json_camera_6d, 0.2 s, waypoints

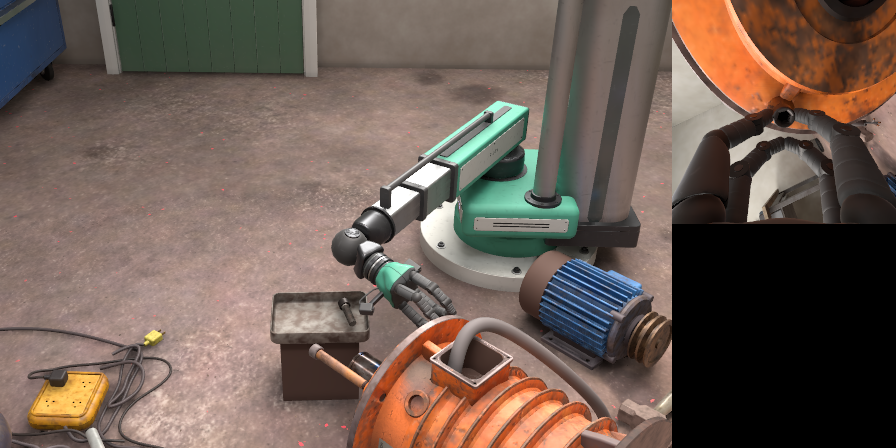R 194 170 1439, 68 51 -53, 17 59 79, 17, tips 19 -17 145, 18 16 147, -18 5 143, -18 -4 144. Camera 1184, -1 -86 -51
{"arm": {"position": [0.194, 0.170, 1.439], "rotation": [-0.713, 0.628, -0.312, 0.174, 0.590, 0.789], "gripper": 0.017, "thumb": [0.019, -0.017, 0.145], "index": [0.018, 0.016, 0.147], "middle": [-0.018, 0.005, 0.143], "ring": [-0.018, -0.004, 0.144]}}

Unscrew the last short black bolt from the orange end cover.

{"arm": {"position": [0.194, 0.176, 1.446], "rotation": [-0.709, 0.285, -0.646, -0.200, 0.797, 0.570], "gripper": 0.002, "thumb": [0.018, 0.005, 0.135], "index": [0.018, -0.019, 0.127], "middle": [-0.018, -0.022, 0.127], "ring": [-0.018, 0.022, 0.127]}}
